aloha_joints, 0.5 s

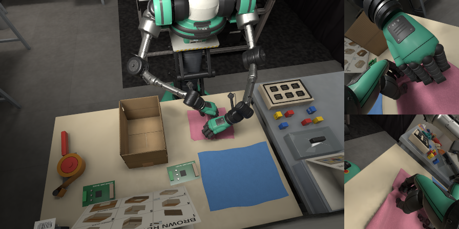R joints 51 31 -54 92 78 -70 -48, 472 -32 815, 1 0 -100, 0 100 0, 24, tips 16 32 122, 21 70 124, 4 73 124, -12 73 121, -27 75 109. L joints 62 7 -49 54 74 -74 -62, 570 -28 815, 1 0 -100, 0 100 0, 26, tips 16 -31 122, 21 -70 124, 4 -74 124, -13 -73 122, -27 -75 109. Torso joints 247. Base. Camera 964 -307 1711, -50 9 -86, 17 99 0
[1.082, 0.126, -0.859, 0.943, 1.287, -1.283, -1.075, 0.27, 0.016, -0.031, 0.122, 0.021, -0.070, 0.124, 0.004, -0.074, 0.124, -0.013, -0.073, 0.122, -0.027, -0.075, 0.109, 0.890, 0.550, -0.949, 1.599, 1.370, -1.228, -0.839, 0.25, 0.016, 0.032, 0.122, 0.021, 0.070, 0.124, 0.004, 0.073, 0.124, -0.012, 0.073, 0.121, -0.027, 0.075, 0.109, 0.247, 0.000, 0.000, 0.000]

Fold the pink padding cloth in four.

[1.081, 0.122, -0.863, 0.929, 1.283, -1.281, -1.080, 0.15, 0.016, -0.035, 0.122, 0.021, -0.064, 0.124, 0.004, -0.067, 0.124, -0.013, -0.064, 0.122, -0.027, -0.065, 0.109, 0.888, 0.546, -0.951, 1.586, 1.369, -1.226, -0.848, 0.14, 0.015, 0.035, 0.122, 0.021, 0.062, 0.124, 0.004, 0.066, 0.124, -0.012, 0.063, 0.122, -0.027, 0.065, 0.109, 0.247, 0.000, 0.000, 0.000]
